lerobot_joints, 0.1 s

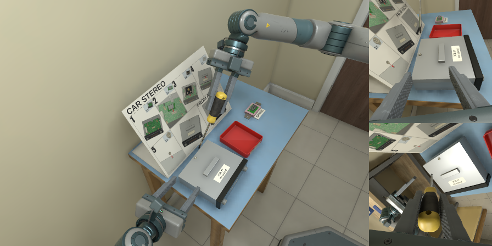R joints 70 32 -58 88 -79 78 97, 659 -47 245, -5 68 -73, -74 -52 -43, 33. L joints 34 38 -28 87 102 -73 115, 639 168 102, 10 -88 -47, -99 -11 0, 70. Torso joints 712. Base. Camera 406 423 815, 40 -50 -77, -82 -56 -7
{"right_j1.pos": 70.1, "right_j2.pos": 32.0, "right_j3.pos": -58.3, "right_j4.pos": 88.4, "right_j5.pos": -78.5, "right_j6.pos": 78.0, "right_j7.pos": 97.5, "right_grip.pos": 26, "left_j1.pos": 34.1, "left_j2.pos": 37.7, "left_j3.pos": -28.3, "left_j4.pos": 87.2, "left_j5.pos": 101.9, "left_j6.pos": -73.1, "left_j7.pos": 114.6, "left_grip.pos": 55, "t1.pos": 712.0, "forward.pos": 0.0, "left.pos": 0.0, "turn_left.pos": 0.0}

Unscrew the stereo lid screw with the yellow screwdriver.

{"right_j1.pos": 81.4, "right_j2.pos": 19.8, "right_j3.pos": -68.6, "right_j4.pos": 78.9, "right_j5.pos": -84.8, "right_j6.pos": 87.8, "right_j7.pos": 119.2, "right_grip.pos": 18, "left_j1.pos": 34.1, "left_j2.pos": 37.7, "left_j3.pos": -28.3, "left_j4.pos": 87.2, "left_j5.pos": 101.9, "left_j6.pos": -73.1, "left_j7.pos": 114.6, "left_grip.pos": 55, "t1.pos": 712.0, "forward.pos": -0.1, "left.pos": 0.0, "turn_left.pos": 0.0}
